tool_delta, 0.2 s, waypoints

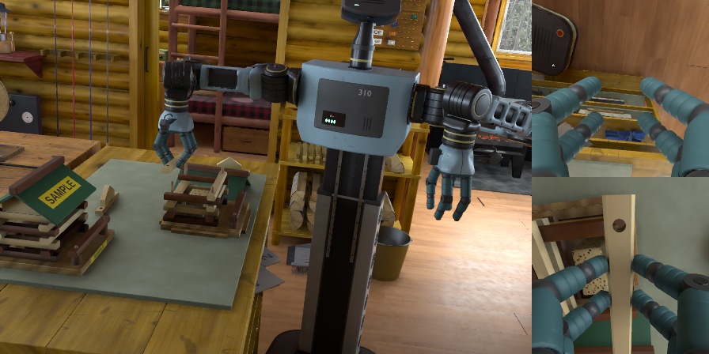R -202 444 1323, 0 100 -1, -98 0 20, 16, tips 18 -16 130, 19 16 130, -19 16 130, -19 -16 130. L 392 393 996, 0 100 0, 2 0 -100, 32, tips 19 24 131, 19 -24 131, -19 -24 131, -19 24 131. Base. Camera 629, 3 34 94, 100 -8 0

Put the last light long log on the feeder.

R487500516500500488485t500514495i500478490m500480492r500521491 L500500500500500500499t500500500i500500499m500500500r500499499
